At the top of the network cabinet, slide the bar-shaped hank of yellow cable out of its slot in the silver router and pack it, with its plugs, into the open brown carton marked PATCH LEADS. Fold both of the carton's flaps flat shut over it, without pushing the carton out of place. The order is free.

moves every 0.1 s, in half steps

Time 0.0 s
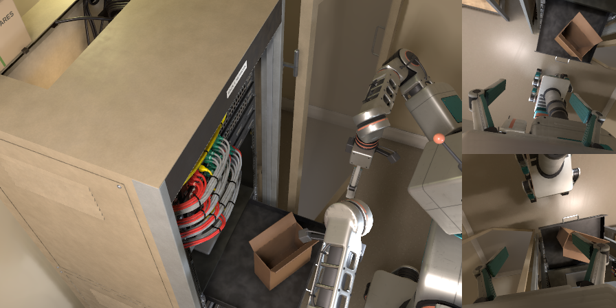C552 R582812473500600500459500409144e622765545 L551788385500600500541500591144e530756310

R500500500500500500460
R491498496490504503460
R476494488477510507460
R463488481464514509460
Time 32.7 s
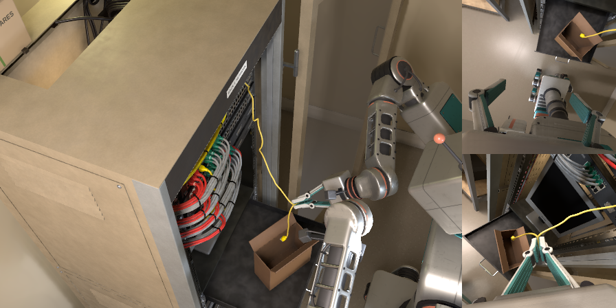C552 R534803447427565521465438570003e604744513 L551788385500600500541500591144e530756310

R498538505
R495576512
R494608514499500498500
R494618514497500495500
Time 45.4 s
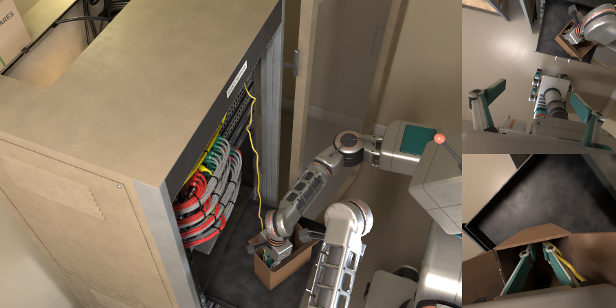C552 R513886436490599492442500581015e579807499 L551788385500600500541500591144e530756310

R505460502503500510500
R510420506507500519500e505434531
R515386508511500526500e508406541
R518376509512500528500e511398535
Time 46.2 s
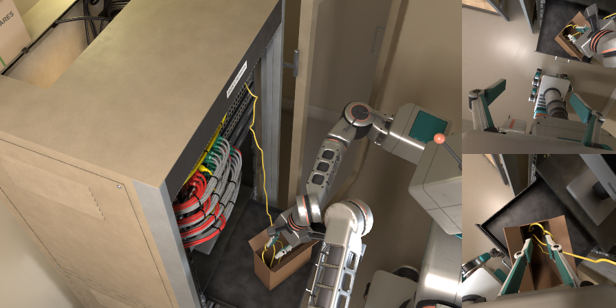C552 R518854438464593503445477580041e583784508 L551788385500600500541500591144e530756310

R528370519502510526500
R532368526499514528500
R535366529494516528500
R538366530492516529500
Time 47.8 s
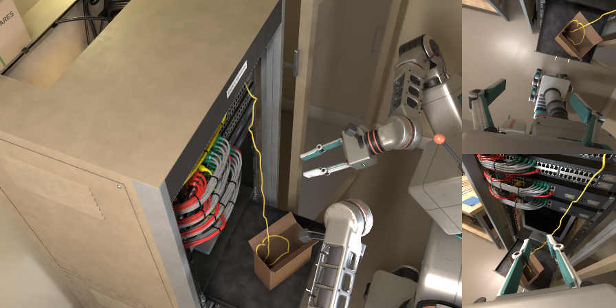C552 R541770457417556508491474596040e625740530 L551788385500600500541500591144e530756310

R486372559483514536500e551498530
R466378565483516538500
R447388572482518539500
R434398577483518540500
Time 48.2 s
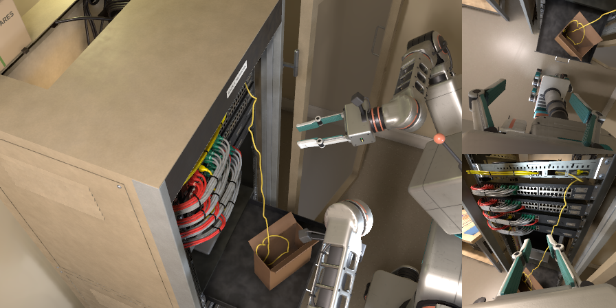C552 R536748468408537511506484599040e632740535 L551788385500600500541500591144e530756310

R422408581483516538500
R416412582484514540500
R412416582483514538500
R416422577485512537500
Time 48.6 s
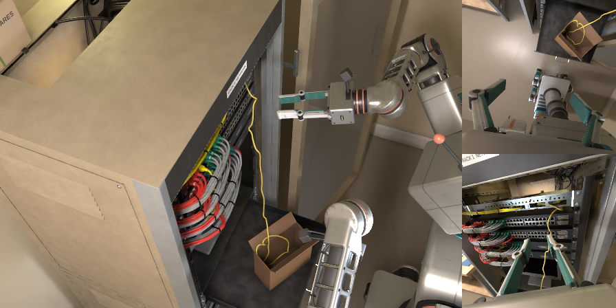C552 R523733481403518517516495599040e630746538 L551788385500600500541500591144e530756310

R439444556490508528500
hold
hold
hold
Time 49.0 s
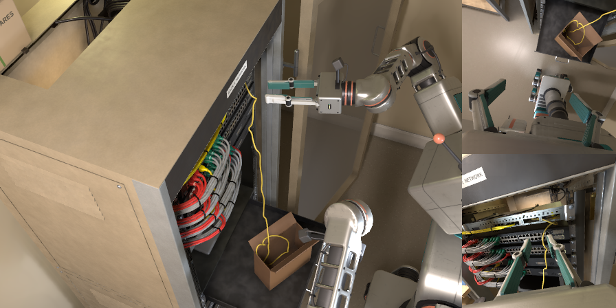C552 R517728487402509519519500598040e627750540 L551788385500600500541500591144e530756310

hold
R498502501
hold
R498502501498502501484
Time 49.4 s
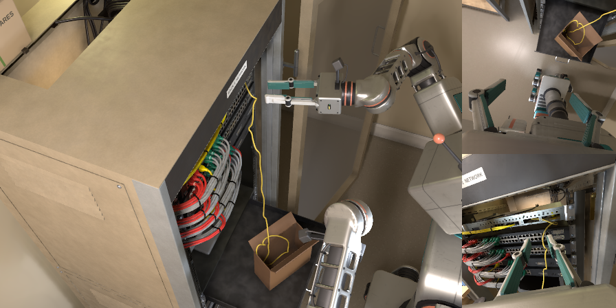C552 R517728487402509519519500598040e627750540 L551788385500600500541500591144e530756310

R484508504491510505500
R469518509481520507500
R456524511477528512500
R455526512475530513500
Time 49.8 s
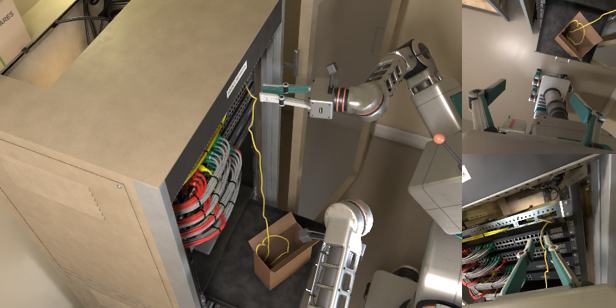C552 R512731489404507528529510595024e623749537 L551788385500600500541500591144e530756310

R469518509481522512500
hold
hold
hold
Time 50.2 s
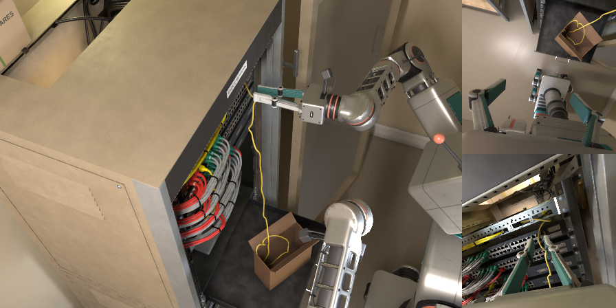C552 R509732490406505535535517592024e618749534 L551788385500600500541500591144e530756310

hold
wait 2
R477502507e495498494
R456502516e485506492
R447504519
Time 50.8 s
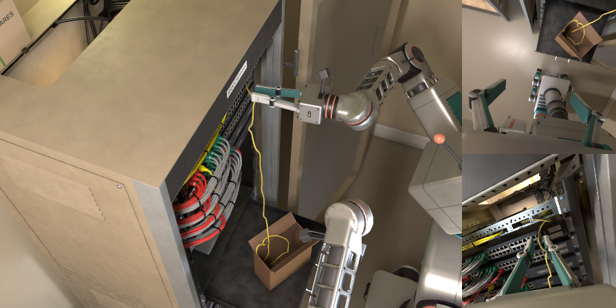C552 R507732490406505535535517592024e617749533 L551788385500600500541500591144e530756310

R456504518
R474502511
hold
hold
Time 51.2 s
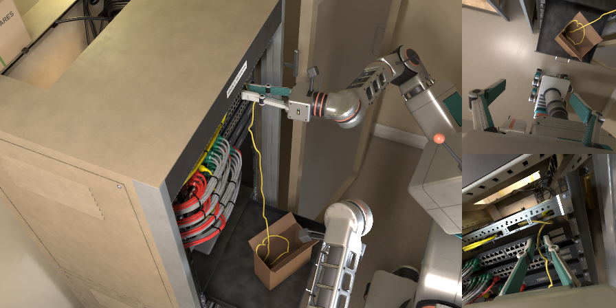C552 R501733493406505535535517592024e615751532 L551788385500600500541500591144e530756310

R499500498500500500476
hold
hold
hold
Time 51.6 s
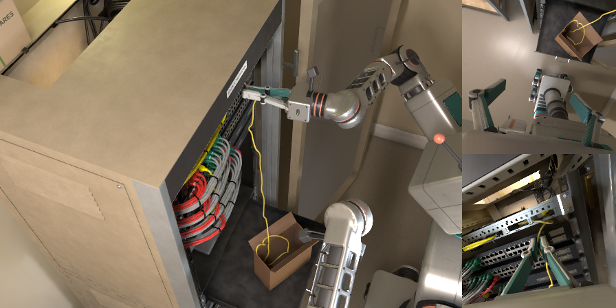C552 R501733493406505535535517592003e615751532 L551788385500600500541500591144e530756310

hold
hold
hold
hold
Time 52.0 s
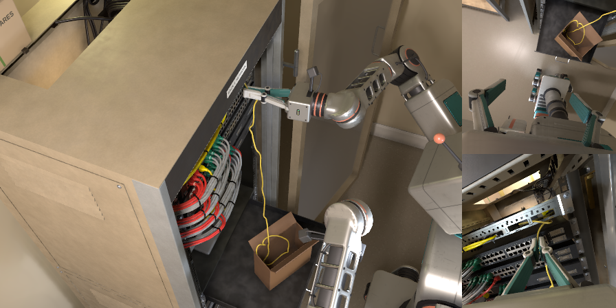C552 R501733493406505535535517592002e615751532 L551788385500600500541500591144e530756310

hold
R529486492502498499500
R558472481504494498500
R583458473505490497500
R593456470504490495500
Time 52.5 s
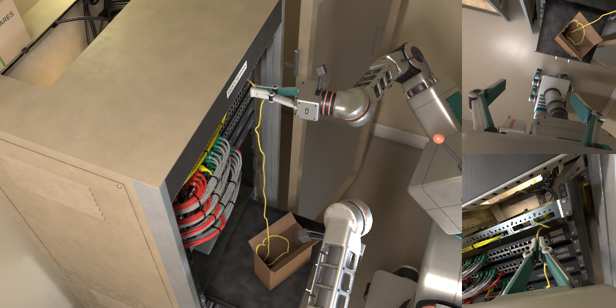C552 R508729490406505532533516593002e619749534 L551788385500600500541500591144e530756310

R596464468504488495500
R598470467504490495500
R602478463506488495500
R607484463506488495500e565472513
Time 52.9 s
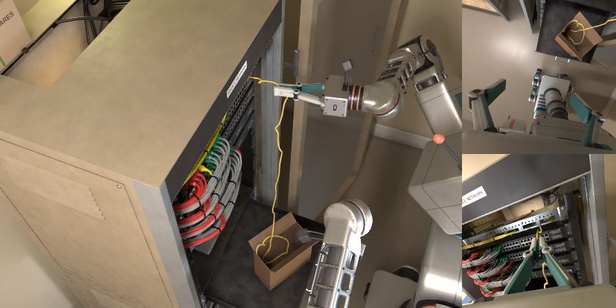C552 R523724485404507526527513595002e628745536 L551788385500600500541500591144e530756310

R608488460506488495500
R606492461505488497500
R607490463505488497500
R608490460505490497500
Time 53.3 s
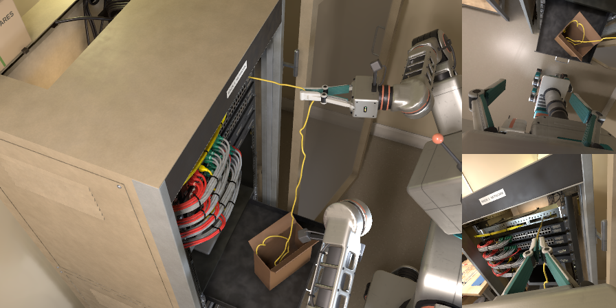C552 R540723478402508520521509597002e638741538 L550788385500600500541500591144e530756310

R599490465504492498500
R578496473
R562498477501498497500
R557498480
